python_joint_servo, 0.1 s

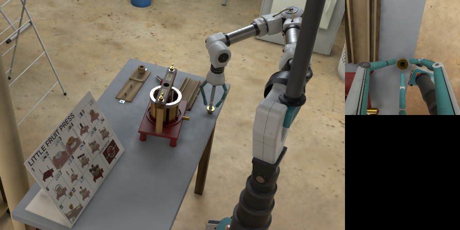R joints 110 73 -121 124 -95 75 61, 370 -284 41, 0 0 -100, -98 19 0, 45, tips 0 -28 200, 25 15 200, -25 14 200. Torso joints 334. Base. Camera -194 1241 1378, 33 -67 -66, -87 -50 7
arm.servo_j([1.922, 1.278, -2.115, 2.161, -1.650, 1.312, 1.057])
arm.gripper.move(0.045)
arm.move_thumb(0.000, -0.028, 0.200)
arm.move_index(0.025, 0.015, 0.200)
arm.move_middle(-0.025, 0.014, 0.200)
torso.move(0.334)
base.move(0.000, 0.000, 0.000)

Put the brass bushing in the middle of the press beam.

arm.servo_j([1.892, 1.272, -2.124, 2.151, -1.674, 1.284, 1.059])
arm.gripper.move(0.037)
arm.move_thumb(0.000, -0.023, 0.200)
arm.move_index(0.021, 0.012, 0.200)
arm.move_middle(-0.021, 0.012, 0.200)
